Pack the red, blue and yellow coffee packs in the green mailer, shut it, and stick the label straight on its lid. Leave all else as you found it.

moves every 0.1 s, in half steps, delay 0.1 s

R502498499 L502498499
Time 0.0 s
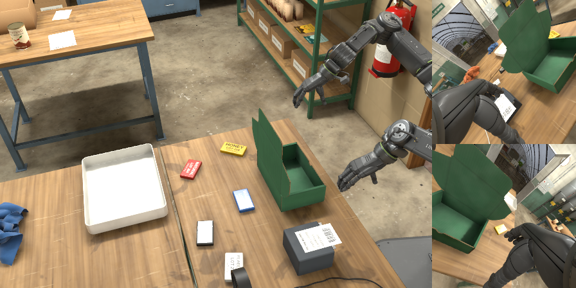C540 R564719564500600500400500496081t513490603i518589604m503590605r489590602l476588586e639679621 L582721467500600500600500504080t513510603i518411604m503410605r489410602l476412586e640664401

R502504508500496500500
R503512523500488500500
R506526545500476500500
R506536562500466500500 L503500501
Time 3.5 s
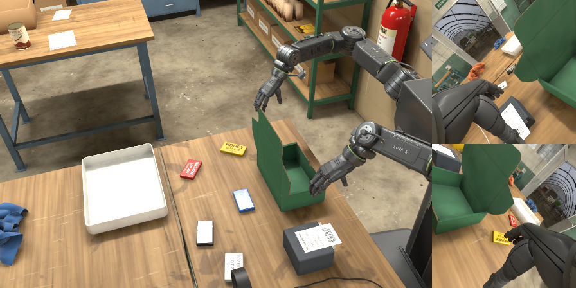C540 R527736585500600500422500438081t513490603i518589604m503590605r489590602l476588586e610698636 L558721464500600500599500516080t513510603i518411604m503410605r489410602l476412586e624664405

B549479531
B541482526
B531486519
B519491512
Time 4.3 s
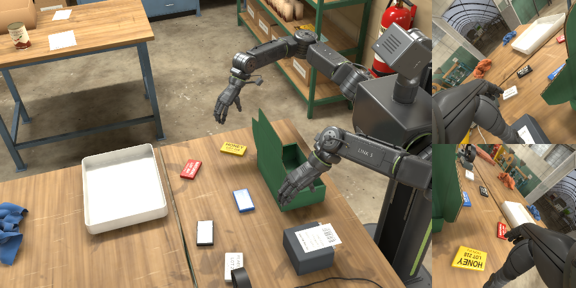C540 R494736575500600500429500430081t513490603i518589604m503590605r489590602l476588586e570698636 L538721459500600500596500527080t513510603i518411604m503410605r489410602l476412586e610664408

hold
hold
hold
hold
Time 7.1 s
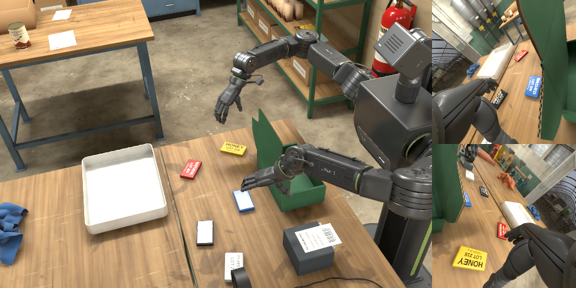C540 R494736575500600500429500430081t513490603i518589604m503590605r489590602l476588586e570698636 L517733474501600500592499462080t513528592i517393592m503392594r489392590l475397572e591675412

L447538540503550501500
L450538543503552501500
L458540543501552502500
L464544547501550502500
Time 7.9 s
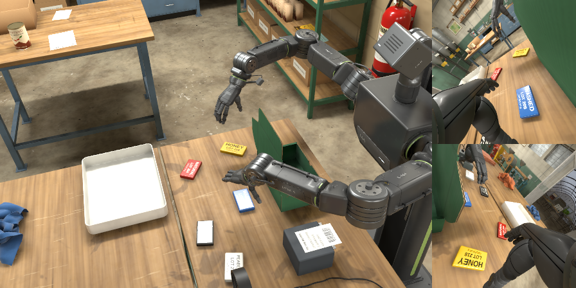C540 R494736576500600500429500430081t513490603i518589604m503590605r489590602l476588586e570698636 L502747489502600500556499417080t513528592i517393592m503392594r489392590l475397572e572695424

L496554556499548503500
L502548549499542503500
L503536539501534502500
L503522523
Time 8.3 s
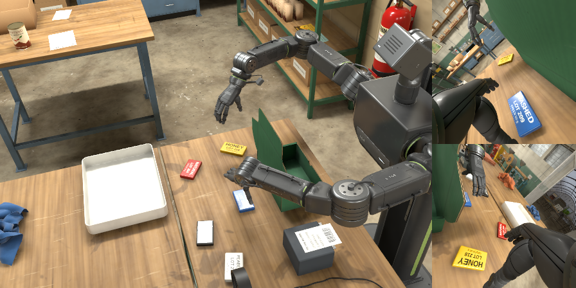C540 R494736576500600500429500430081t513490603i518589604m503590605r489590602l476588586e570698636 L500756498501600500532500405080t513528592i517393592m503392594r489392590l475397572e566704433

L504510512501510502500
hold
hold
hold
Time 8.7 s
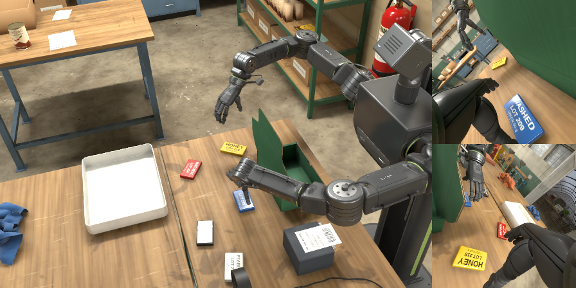C540 R494736575500600500429500430081t513490603i518589604m503590605r489590602l476588586e570698636 L501759501500600500523500403080t513528592i517393592m503392594r489392590l475397572e564707436

hold
hold
L504496498
L504496495
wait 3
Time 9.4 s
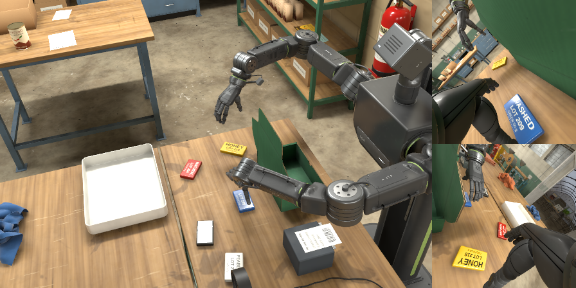C540 R494736575500600500429500430081t513490603i518589604m503590605r489590602l476588586e570698636 L501759501500600500523500403080t513528592i517393592m503392594r489392590l475397572e565707436

L504502500m500501500
L504514500t500495504i500504504m500505504r500505504l501503504
L507532501500502500500
L507544501i500505504m500505504r500505504l501503504
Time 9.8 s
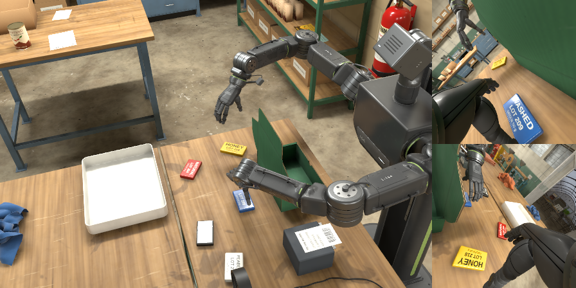C540 R494736576500600500429500430081t513490603i518589604m503590605r489590602l476588586e570698636 L501760501500600500523500403080t512526594i517395594m503395596r489394592l475398574e565707436

L506550499r500503502l501503503
L504548500500502500500t500499501
L504542498i500501501r500501501e497520511
L504528500t500498501i500504502m500502501
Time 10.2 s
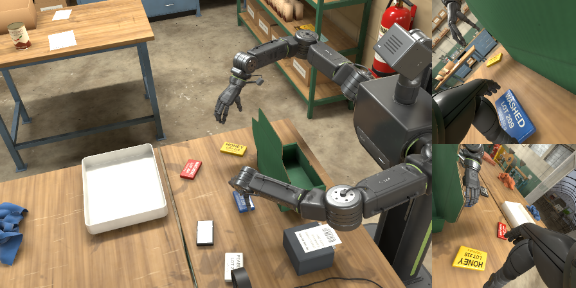C540 R494736575500600500429500430081t513490603i518589604m503590605r489590602l476588586e570698636 L501768501500600500522500402080t513523596i517399597m503399598r489398595l477403578e565712436

Lt500500499i500501500m501500500
Lt500499500m500499500
hold
L502498499
hold
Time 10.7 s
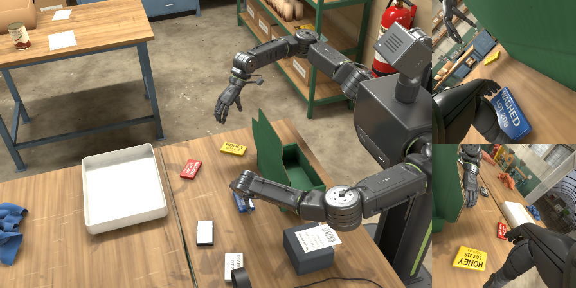C540 R494736575500600500429500430081t513490603i518589604m503590605r489590602l476588586e570698636 L502771501500600500522500402080t512521597i517400597m503398599r490398595l477403579e565713437

Lt500496503i500504503m500506504r500506504l500505504
hold
Li500504503m500506504r500506503l500505504
Lt500497501i500505503m500507503r500506503l499506504
Li500505503m500507503r500505503l500506504
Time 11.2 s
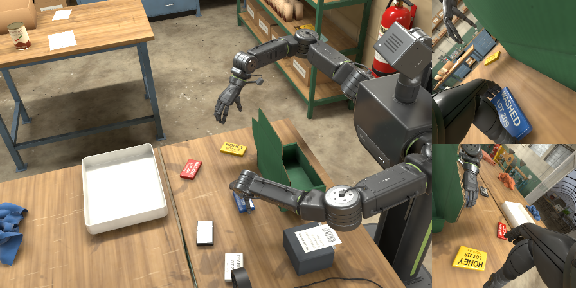C540 R494736575500600500429500430081t513490603i518589604m503590605r489590602l476588586e570698636 L502771501500600500522500402080t512518600i517404600m503404603r490404599l477409584e565713437

Lt500498501i500506503m500506502r500504503l500505503
Lt500497502i500506503m500505501r500505501
Lt500499501m500501500r500506501l500503502
Lt500498500i500501500r500505500l500501500
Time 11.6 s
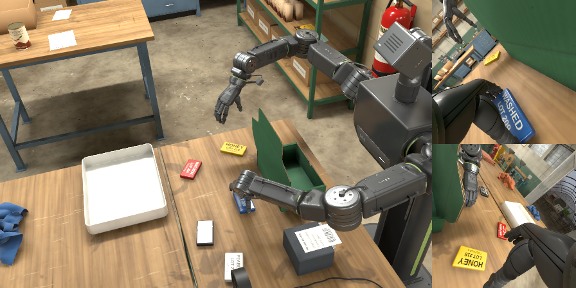C540 R494736575500600500429500430081t513490603i518589604m503590605r489590602l476588586e570698636 L502771501500600500522500402080t512516601i517409603m503411605r490411602l477415587e565713437

Lt500493502i500502501m500501501r500501500
Lt500488503i500505501m500503501r500501500l500498499
Lr500502501
L504486498t499489503i500507502m500505500l500500501
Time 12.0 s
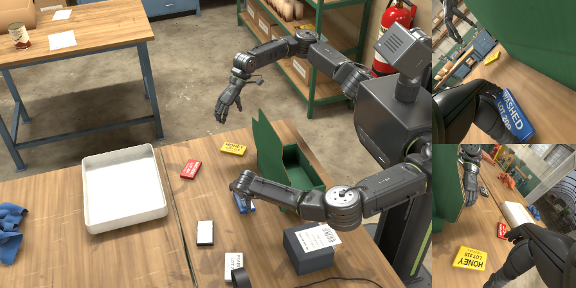C540 R494736575500600500429500430081t513490603i518589604m503590605r489590602l476588586e570698636 L502771501500600500522500402080t513514601i517409603m503410605r490411602l477415587e565713437

L504460498i500508503r500504501
L509428488t498491502m500506501
L517402473
L529390453e525440450
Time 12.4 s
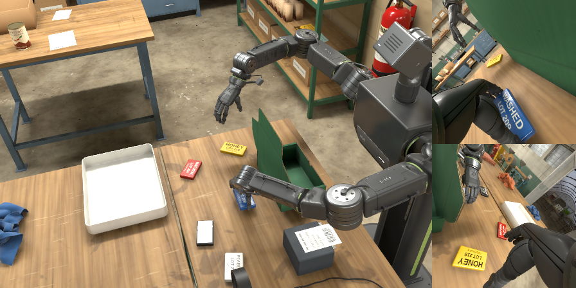C540 R494736576500600500429500430081t513490603i518589604m503590605r489590602l476588586e570698636 L502764500500600500521500402080t513514602i517409603m503410605r489411602l477418589e565710436

L539386438e538438436
L545384428500498500500e545438432
L549384423e549440435
L548386421
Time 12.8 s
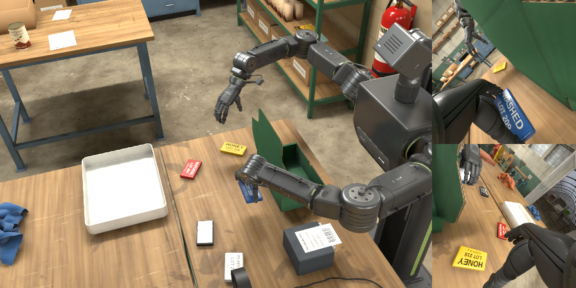C540 R494736575500600500429500430081t513490603i518589604m503590605r489590602l476588586e570698636 L508746490499600500522500402080t513514602i517409604m503411605r489411602l477417589e570700426

L548388421
L551388422
L559390425501498497500t497491502r501504501e560454452
L575398437
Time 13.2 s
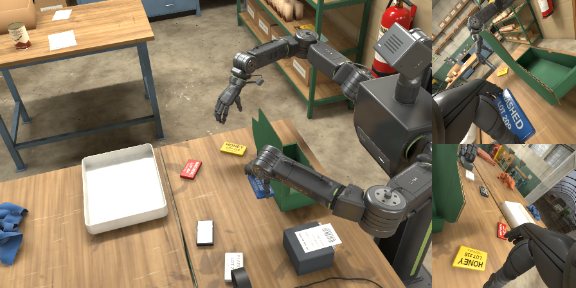C540 R494736575500600500429500430081t513490603i518589604m503590605r489590602l476588586e570698636 L515728478499600500523500403080t513514602i517409604m503411605r489411602l477417589e579692416

L597412452
L616436476500498500500
L630460500
L631488527499498498500e571490459
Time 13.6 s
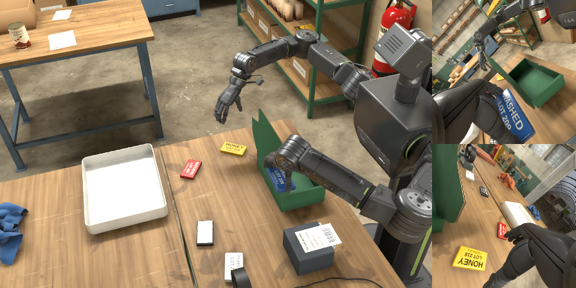C540 R494736575500600500429500430081t513490603i518589604m503590605r489590602l476588586e570698636 L531714471499600500524500403080t512514601i517409604m503411605r490411602l477417588e591686407

L624512553501498497500e553494471
L598536576501498497500e520492491
L563556596501498497500e482494512
L527570608e444494535
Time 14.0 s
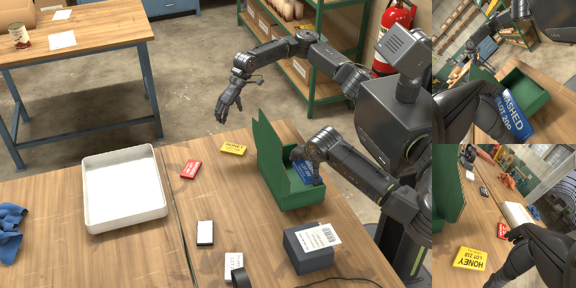C540 R494736575500600500429500430081t513490603i518589604m503590605r489590602l476588586e570698636 L549716479499600500525500403080t512514601i517409604m503411605r490411602l477417588e601685401

L498578615502498499500e421496552
L483582616e410498565
L479584616t499492502i500507502r500505501
L478584614
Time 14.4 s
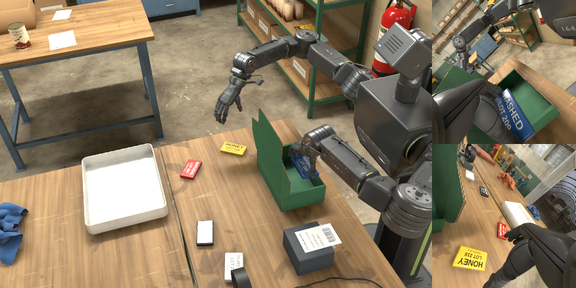C540 R494736575500600500429500430081t513490603i518589604m503590605r489590602l476588586e570698636 L549729498500600500526499404080t512514601i517409604m503411605r490411602l477417588e591684408

L476582615
L479576604
L481564587501498502500e436512580
L488546561e457508560
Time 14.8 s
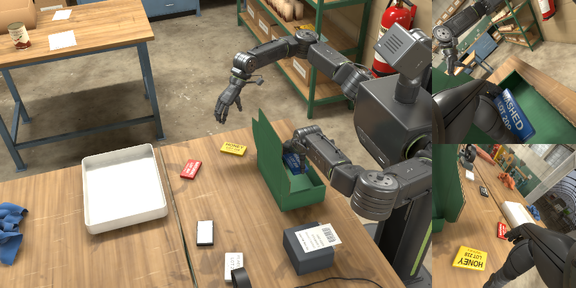C540 R494736576500600500429500430081t513490603i518589604m503590605r489590602l476588586e570698636 L545742516501600500526499404080t512514601i517410604m503411605r490412602l477417588e576685422

L494526535e476504536
Le490502515
hold
hold
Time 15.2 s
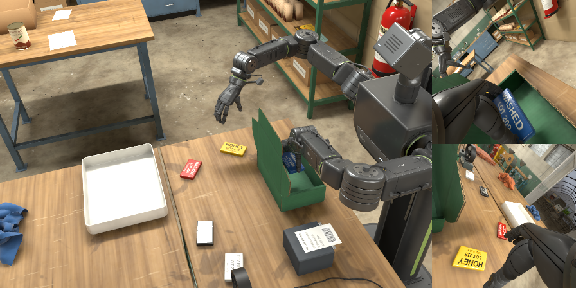C540 R494736575500600500429500430081t513490603i518589604m503590605r489590602l476588586e570698636 L544746522500600500527500404080t512514602i517410604m503411605r490412602l477417588e571686430

hold
L502522499
L502546499
L504578498
L504596498
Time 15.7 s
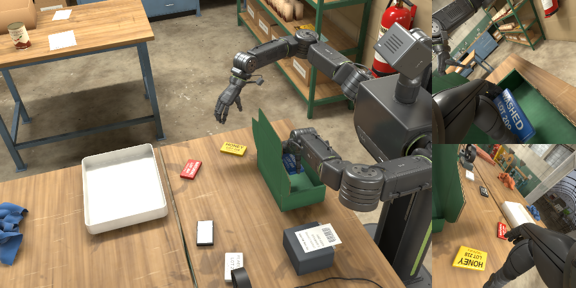C540 R494736576500600500429500430081t513490603i518589604m503590605r489590602l476588586e570698636 L544749522500600500527500404080t512514602i517410604m503411605r490412602l477417588e570687430

L504594498e483548511
L504578498e486542512
L504558498e491528509
L504542498
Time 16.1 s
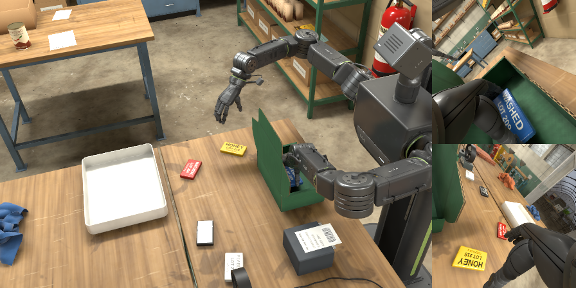C540 R494736575500600500429500430081t513490603i518589604m503590605r489590602l476588586e570698636 L544764522500600500527500404080t512514602i517410604m503411605r490412602l477417588e568695432

L504526498
hold
hold
hold
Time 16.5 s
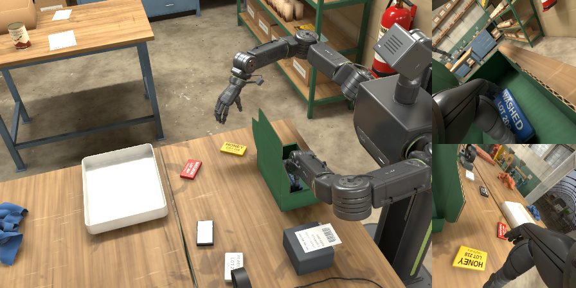C540 R494736576500600500429500430081t513490603i518589604m503590605r489590602l476588586e570698636 L544770522500600500527500404080t512514602i517410604m503411605r490412602l477417588e567698432

R502514495500494500500t500502501i500498501m500498500r500498500l500499501 Lt499494501i500504501m501504500r500504501
R500532491500486500500t500505502i500497501 L502498499t500498500i500501500m500501500r500501500l500499500
R499556485500474500500t500501500i500499500 Lt500501500i500499500m500499500r500499500
R499572482500468500500 L502492499t500502499i500499499m500499499r500499500
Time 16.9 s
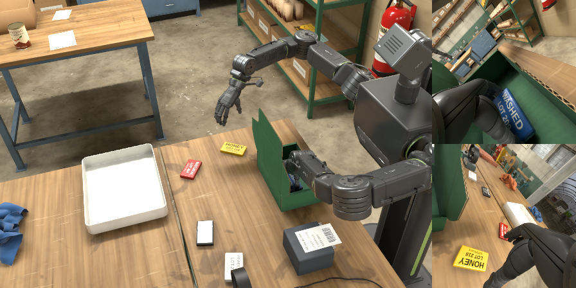C540 R494739575501600500432500426081t513492604i518587605m503588605r490588602l476587586e569699635 L544770522500600500527500404080t513515601i517409603m504410605r490411602l477417588e567698432

R500582479501464502500i500501500 L502472499t499502499i500498499m500498499r500498500l500498499
R498582479501464502500e469500480 L502444499t500502498i500498498m500497498r500497499l500498499
R499572482499468503500 L504410495t500505497i500491495m500492496r500493497l500495497
R500554487498474501500 L508386489503498501500t500504498i500489494m500493496r500492495l501493496
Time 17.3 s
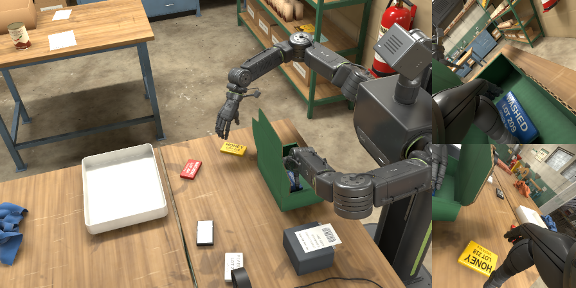C540 R493752572500600500448500414081t513491603i518588605m503588605r490588602l476587586e565700633 L544765522500600500527500404080t512518600i517410604m504408604r490408601l477415587e567696432

R501534490 L514382463509496504500t500502499r500493496l500490493
L524390435518492508500e572462411
R503502496501498502500 L533404405525490512500m500499499
L538416389527488513500l499498498
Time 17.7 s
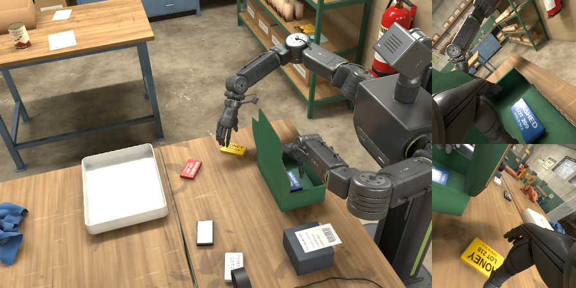C540 R492758570500600499456500410081t513491603i518587605m503588605r490588602l476587586e562700631 L545746516497600506530506405080t513520598i517402600m504401600r489400597l477405581e574688424

L540424381527486513500
L537428380528484514500
L531432376526480515500l500498498e662538404
L523434374525476516500e665540422
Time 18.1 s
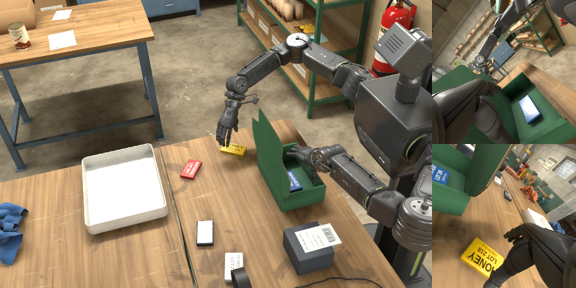C540 R493758570500600500456500410081t513491603i518587605m503588605r490588602l476587586e562700631 L551733497488597521536524410080t513520598i517402600m504401600r489400597l477406581e595689403

L510440372522472515500e659540441
L498450369520466516500
L480470370519462515500
L464492374520458512500
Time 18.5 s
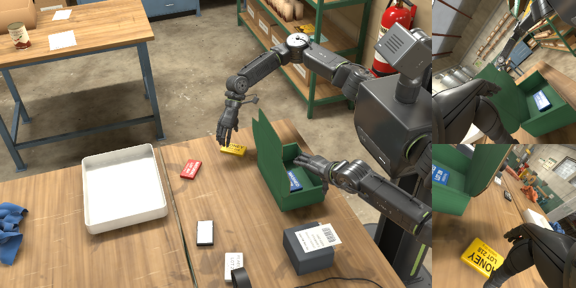C540 R493758570500600500456500410081t513491603i518587605m503588605r490588602l476587586e562700631 L551723477474592530547539421080t513520598i517402600m503401600r489400597l477406581e621696392

L448518383521458509500
L437540391522458506500
L429556398521460505500
L427562403521460505500
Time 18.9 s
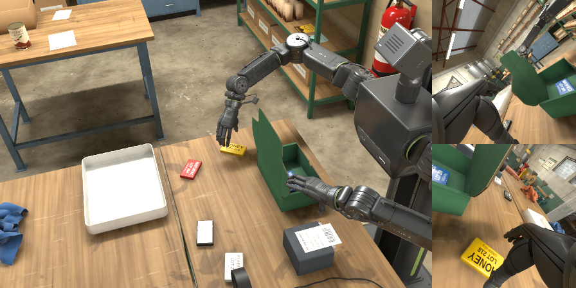C540 R493758570500600500456500410081t513491603i518587605m503588605r490588602l476587586e562700631 L542726458463586534561551439080t513520598i517402600m503401600r489400597l477406581e635702390

L436558416518466504500
L449548435515472503500
L468530458510482501500
hold
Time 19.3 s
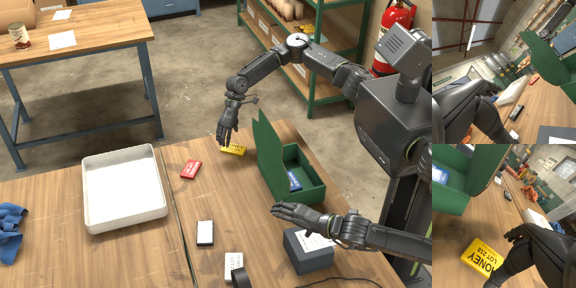C540 R493758570500600500456500410081t513491603i518587605m503588605r490588602l476587586e562700631 L531735445455582536570557457080t513520598i517402600m503401600r489400597l477406581e635706390

hold
hold
hold
hold
hold
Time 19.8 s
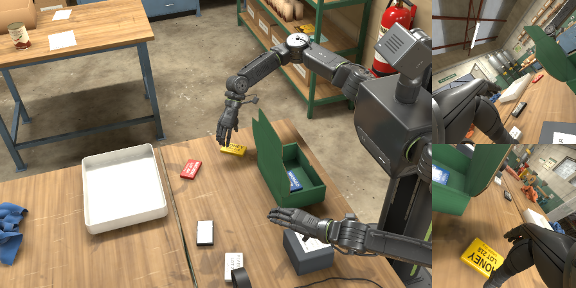C540 R493758570500600500456500410081t513491603i518587605m503588605r490588602l476587586e562700631 L530736443454581535571558460080t513520598i517402600m504401600r489400597l477406581e635706390

hold
L502498504
hold
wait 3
R505514497500496500500t500505501i500495501m500495500r500495500l500498501
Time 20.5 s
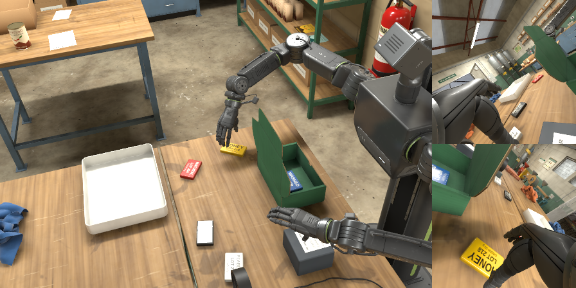C540 R493758570500600500456500410081t513491603i518587605m503588605r490588602l476587586e562700631 L530736443454581535571558460080t513520598i517402600m503401600r489400597l477406581e635706390

R508530493500492500500
R510546493500490500500i500495500m500495500r500495500l500498501
R509550495500492500500m500497500
R505548497
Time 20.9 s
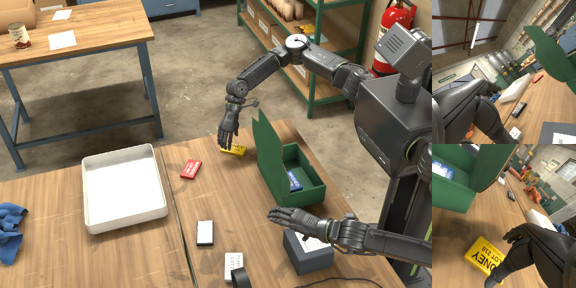C540 R493763569500600500460500408074t513495604i518581606m503583605r490583602l476585587e561701631 L530736443454581535571558460080t513520598i517402600m503401600r489400597l477406581e635706390

R504542498t500499500l500502499
R504528498t500506501i500495501m500497500l500503499
Rt500499499i500500501m500499500l500501499
R503504501t500503500i500498500m500499500l501496502
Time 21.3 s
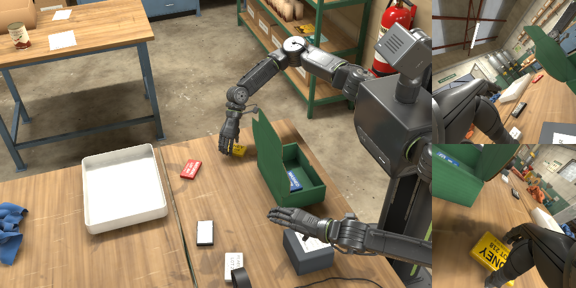C540 R494770569500600500461500408069t513498605i518579606m503580605r490582602l476587586e560702630 L530736443454581535571558460080t513520598i517402600m503401600r489400597l477406581e635706390

Rt500499499i500502499m500501500
Rl500498501
hold
Rt500504500i500495500m500495500r500495500l500495502
Rt500505500
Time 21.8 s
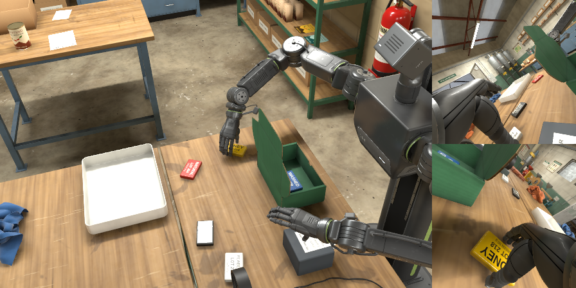C540 R494770569500600500461500408070t513498604i518580605m503580605r490582602l477581589e560703630 L530736443454581535571558460080t513520598i517402600m504401600r489400597l477406581e635706390

Rt500505500i500494500m500495500r500495500l500495502
Rt500505500i500495500m500495500r500495500l499495501
Rt500505500i500495500m500495500r500495500l499496500
Rt500505500i500495500m500495500r500495500l500497500
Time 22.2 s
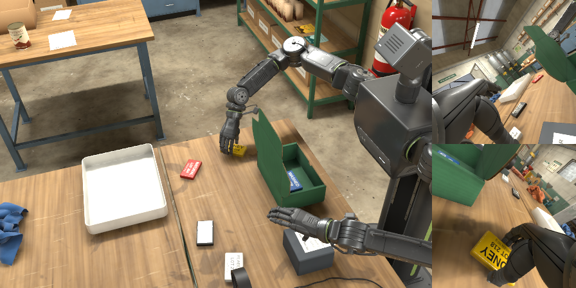C540 R494770569500600500461500408056t513504604i518573605m503574605r490575602l477572592e560703630 L530736443454581535571558460080t513520598i517402600m503401600r489400597l477406581e635706390

Rt500505500i500495500m500495500r500495500l500497499
Rt500501500i500499500m500499500r500494500l500497500
Rt500506500i500498500r500495500
Rt500512500i500496500m500499500r500499500
Rt500515499i500494500m500497499
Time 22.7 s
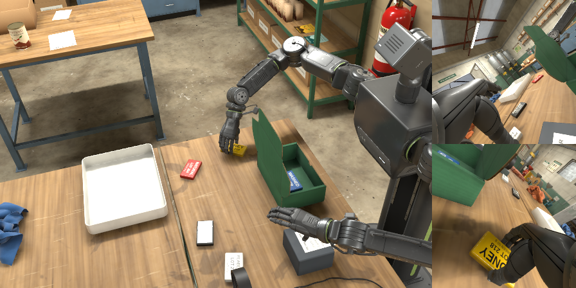C540 R494770569500600500461500408053t513505604i518570605m503571605r490569602l477568592e560703630 L530736443454581535571558460080t513520598i517402600m503401600r489400597l477406581e635706390

Rt500513499
R503486501t499513499i500493500l500499500
R505462502m500496500
R522440504500496500500
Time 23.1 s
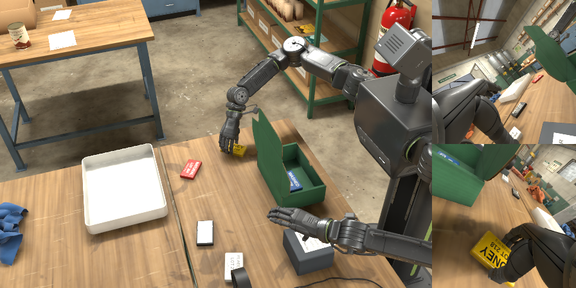C540 R494769569500600500461500408051t513508605i518571605m503571605r489571602l477568592e560703630 L530736443454581535571558460080t513520598i517402600m504401600r489400597l477406581e635706390

R549430507500492500500
R580434514500488500500
R606448520500484500500
R622460520500482500500
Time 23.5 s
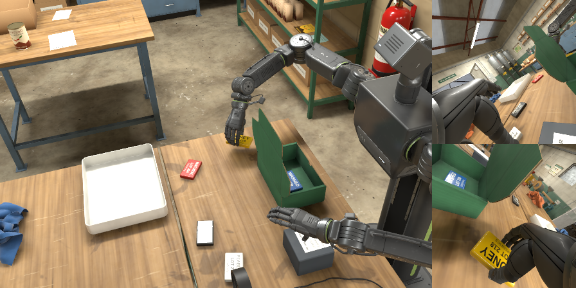C540 R502759570499600500465500406051t513508605i518571606m503571605r489571602l477567592e566702634 L530736443454581535571558460080t513520598i517402600m504401600r489400597l477406581e635706390

R629466519499478498500
R626464502499476498500
R620460478499472498500e561528520
R603456447501468497500 Le495496498
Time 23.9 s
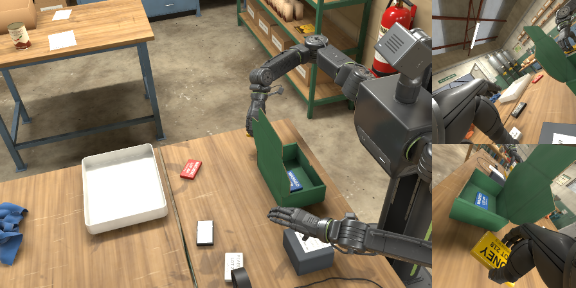C540 R522753572499600500477500403051t513508605i518571606m503571605r489571602l477567592e582707641 L530736444454581535571558460080t513520598i517402600m503401600r489400597l477406581e635706390

R581454418501466497500
R559456395501466497500
R544464380499466498500
R536472374499466498500e395436448
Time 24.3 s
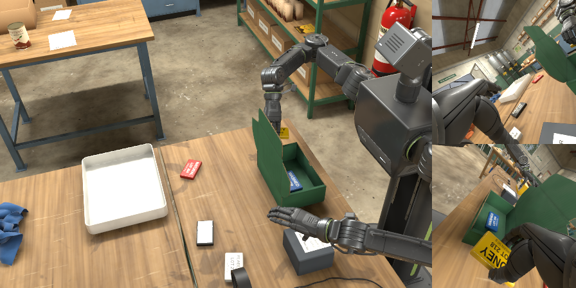C540 R535746559499600501495501400051t513508605i518571606m503571605r489571602l477567592e581706641 L530736443454581535571558460080t513520598i517402600m503401600r489400597l477406581e634706390

R533482368497466499500e386434432
R532494369498466501500e387430418
R532506369498468501500
R529512382497472499500
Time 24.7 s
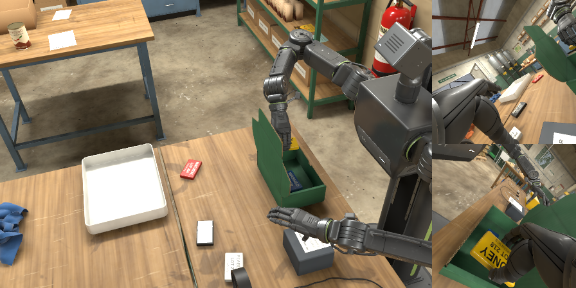C540 R540743538499600501514501401051t513508605i518571606m503571605r489571602l477567592e563696632 L530736443454581535571558460080t513520598i517402600m504401600r489400597l477406581e634706390

R526514402499476498500
R519510430499484498500
R513506461 L502498504
hold
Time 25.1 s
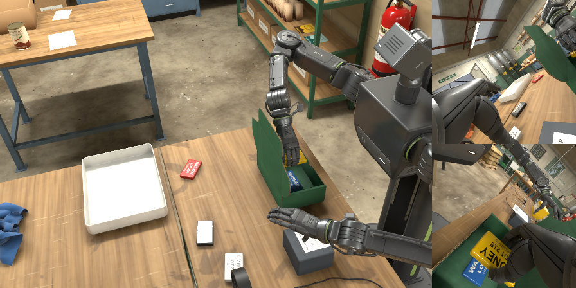C540 R543745523500600501526501404051t513508605i518571606m503571605r489571602l477567592e549689617 L530736443454581535571558460080t513520598i517402600m504401600r489400597l477406581e635706390

hold
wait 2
R500500500498500501500
hold
R501510502
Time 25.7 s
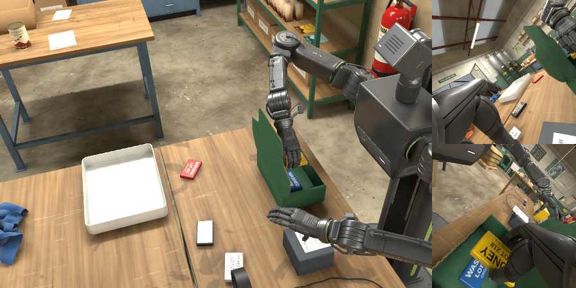C540 R543745522500600500527500404051t513508605i518571606m503571605r489571602l477567592e548689615 L530736443454581535571558460080t513520598i517402600m503401600r489400597l477406581e634706390

R503528501
R503552501
R503574501e485526490
R501580502e484524484
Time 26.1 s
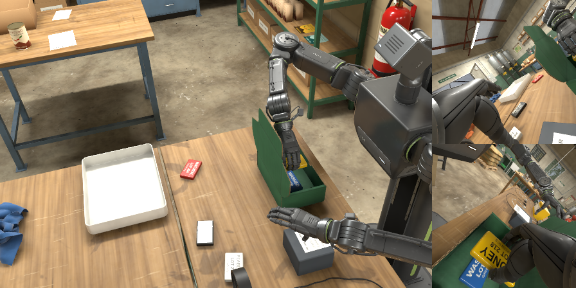C540 R543749522500600500527500404051t513508605i518571606m503571606r489571602l477567592e547691615 L530736443454581535571558460080t513520598i517402600m503401600r489400597l477406581e634706390

R502572504
R502556504
R503542501
R503528501
